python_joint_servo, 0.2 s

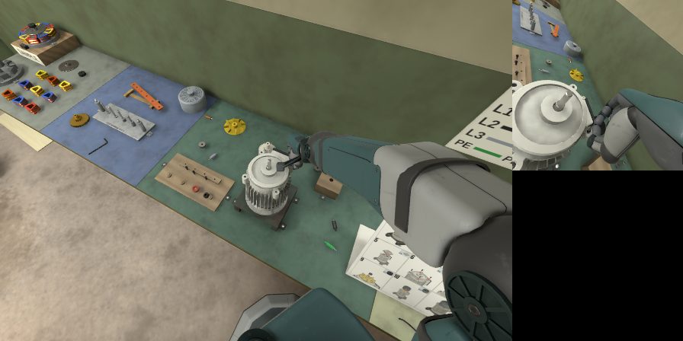R joints -65 22 112 9 0, 280 510 1027, 0 0 -100, 42 91 0, 0, tips 18 37 106, 19 54 108, 7 45 64. Torso joints 671. Base. Head 58 58. Camera -23 232 1609, 28 45 -85, 85 -53 0
arm.servo_j([-1.135, 0.382, 1.961, 0.152, 0.003])
arm.gripper.move(0.000)
arm.move_thumb(0.018, 0.037, 0.106)
arm.move_index(0.019, 0.054, 0.108)
arm.move_middle(0.007, 0.045, 0.064)
torso.move(0.671)
base.move(0.000, 0.000, 0.000)
head.move(1.014, 1.012)

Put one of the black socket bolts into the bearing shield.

arm.servo_j([-1.133, 0.389, 1.965, 0.141, 0.000])
arm.move_thumb(0.018, 0.043, 0.103)
arm.move_index(0.020, 0.049, 0.105)
head.move(1.012, 1.011)
